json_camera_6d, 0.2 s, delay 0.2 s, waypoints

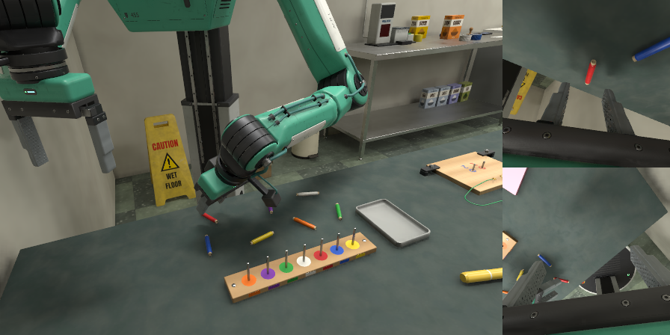R -264 -11 449, 4 88 47, -97 -8 23, 110. L -86 75 657, -40 56 73, -66 38 -65, 43. Camera 421, -4 -88 -47
{"right": {"position": [-0.264, -0.011, 0.449], "rotation": [-0.238, 0.470, -0.850, -0.970, -0.080, 0.228], "gripper": 0.110}, "left": {"position": [-0.086, 0.075, 0.657], "rotation": [0.635, 0.740, -0.222, -0.664, 0.375, -0.647], "gripper": 0.043}}

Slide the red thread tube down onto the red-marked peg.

{"right": {"position": [-0.263, -0.011, 0.449], "rotation": [-0.239, 0.469, -0.850, -0.970, -0.079, 0.229], "gripper": 0.110}, "left": {"position": [-0.085, 0.103, 0.667], "rotation": [0.639, 0.735, -0.225, -0.664, 0.379, -0.645], "gripper": 0.024}}
